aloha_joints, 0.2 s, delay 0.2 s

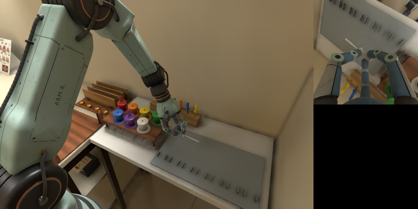R joints -8 26 113 -42 43 -58, 445 -48 120, 5 -43 -90, -14 89 -43, 16, tips 0 -20 147, 12 5 145, -13 5 145. Torso joints 275. Base. Camera 11 -340 644, 59 55 -60, 65 -76 -5
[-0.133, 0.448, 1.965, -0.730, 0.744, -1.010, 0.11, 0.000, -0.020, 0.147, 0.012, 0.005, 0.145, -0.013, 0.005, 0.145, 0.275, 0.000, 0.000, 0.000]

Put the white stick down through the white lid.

[-0.038, 0.359, 1.916, -0.238, 0.770, -1.515, 0.01, 0.000, -0.020, 0.147, 0.009, 0.004, 0.143, -0.009, 0.005, 0.143, 0.275, 0.000, 0.000, 0.000]
